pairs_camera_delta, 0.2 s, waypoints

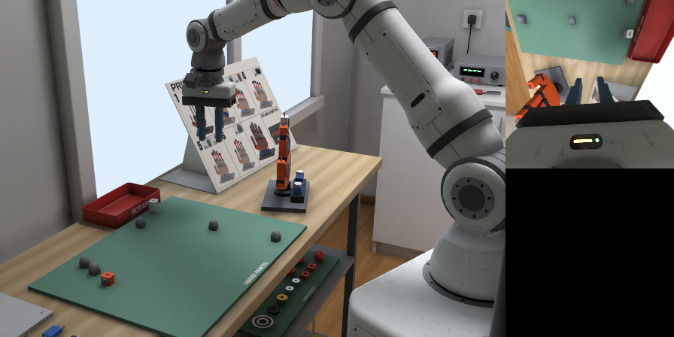R -95 -75 1356, 1 93 36, -97 -8 24, 29. Base. Camera 600, 0 -93 -36

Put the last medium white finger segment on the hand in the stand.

position x=-43 y=+32 z=+0 rotation rx=+0.0 ry=+2.3 rz=+0.9 | base forward=+0 left=+0 turn_left=+0.0
